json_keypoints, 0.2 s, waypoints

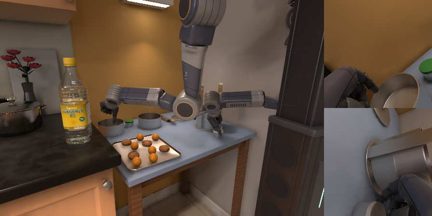R 359 -93 34, -14 -45 -88, 96 -28 0, 31, tips 15 14 124, 15 77 125, 6 44 72, -10 40 64, -22 39 58. L 543 430 112, 37 4 -93, -92 -10 -38, 45, tips 15 -6 124, 15 -88 125, 6 -44 74, -10 -40 66, -21 -39 60. Base. Camera -395 501 403, 91 -33 -26, -35 -94 0
{"right": {"points": [375.8, -39.0, 139.7, 334.8, -85.8, 33.9, 384.2, -100.3, 33.7], "thumb": [15.3, 14.0, 124.0], "index": [15.1, 77.1, 125.3], "middle": [6.1, 43.9, 72.3], "ring": [-10.2, 40.4, 64.1], "little": [-21.6, 39.2, 57.6]}, "left": {"points": [498.6, 425.3, 223.0, 513.5, 426.9, 99.5, 573.4, 433.4, 123.9], "thumb": [14.9, -5.8, 124.4], "index": [15.1, -87.8, 125.3], "middle": [5.8, -43.5, 74.4], "ring": [-9.8, -40.0, 66.3], "little": [-21.2, -39.1, 59.7]}, "base": [0.0, 0.0, 0.000]}

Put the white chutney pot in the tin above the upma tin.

{"right": {"points": [375.7, -38.8, 146.3, 342.0, -87.7, 40.5, 377.0, -98.0, 40.4], "thumb": [16.0, 23.7, 123.2], "index": [15.8, 67.7, 124.5], "middle": [6.1, 43.9, 69.3], "ring": [-10.2, 40.4, 61.1], "little": [-20.6, 40.2, 54.5]}, "left": {"points": [498.7, 425.4, 222.8, 513.6, 427.0, 99.4, 573.5, 433.4, 123.8], "thumb": [14.9, -5.6, 124.5], "index": [15.1, -88.0, 125.3], "middle": [6.3, -43.5, 74.5], "ring": [-9.9, -40.0, 65.9], "little": [-20.8, -39.1, 60.0]}, "base": [-0.2, 0.0, 0.000]}
